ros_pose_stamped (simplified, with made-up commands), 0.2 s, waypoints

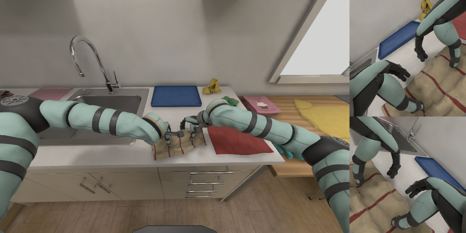R 494 -55 947, -13 19 -97, 87 49 -2, 57, tips 13 5 104, 18 75 105, 3 75 105. L 467 25 947, 0 -23 -97, -99 -10 2, 58, tips 12 -4 104, 18 -75 105, 3 -75 105. Base. Head 0 35. Camera 153 0 1365, 73 0 -68, 0 -100 0
right_pose: {position: {x: 0.4939, y: -0.0549, z: 0.9466}, orientation: {x: -0.501, y: -0.858, z: -0.051, w: 0.103}}
right_gripper: {position: 0.0574}
right_thumb: {thumb_x: 0.0125, thumb_y: 0.0045, thumb_z: 0.1044}
right_index: {index_x: 0.0181, index_y: 0.0746, index_z: 0.1055}
right_middle: {middle_x: 0.0029, middle_y: 0.0746, middle_z: 0.1052}
left_pose: {position: {x: 0.4672, y: 0.0245, z: 0.9471}, orientation: {x: 0.737, y: -0.666, z: 0.078, w: 0.085}}
left_gripper: {position: 0.0577}
left_thumb: {thumb_x: 0.0121, thumb_y: -0.0043, thumb_z: 0.1044}
left_index: {index_x: 0.0182, index_y: -0.0746, index_z: 0.1052}
left_middle: {middle_x: 0.0029, middle_y: -0.0745, middle_z: 0.1055}
base: {forward: 0.0000, left: 0.0000, turn_left: 0.000}
head: {pan: 0.000, tilt: 0.611}

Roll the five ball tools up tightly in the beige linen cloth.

right_pose: {position: {x: 0.4942, y: -0.0553, z: 0.9396}, orientation: {x: -0.501, y: -0.858, z: -0.052, w: 0.101}}
right_gripper: {position: 0.0579}
right_thumb: {thumb_x: 0.0126, thumb_y: 0.0042, thumb_z: 0.1044}
right_index: {index_x: 0.0180, index_y: 0.0743, index_z: 0.1055}
right_middle: {middle_x: 0.0030, middle_y: 0.0743, middle_z: 0.1052}
left_pose: {position: {x: 0.4670, y: 0.0242, z: 0.9406}, orientation: {x: 0.737, y: -0.667, z: 0.079, w: 0.080}}
left_gripper: {position: 0.0582}
left_thumb: {thumb_x: 0.0122, thumb_y: -0.0040, thumb_z: 0.1044}
left_index: {index_x: 0.0181, index_y: -0.0744, index_z: 0.1052}
left_middle: {middle_x: 0.0030, middle_y: -0.0748, middle_z: 0.1055}
base: {forward: 0.0001, left: 0.0000, turn_left: 0.000}
